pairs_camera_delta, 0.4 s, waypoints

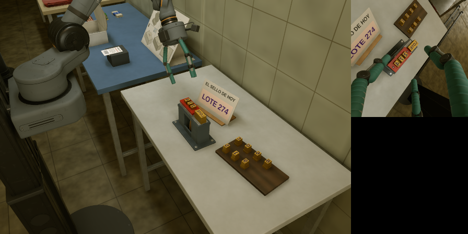R 43 -152 1068, 31 95 10, 36 -2 -93, 94. Base. Camera 1601, -3 -78 -63

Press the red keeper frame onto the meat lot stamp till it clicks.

done
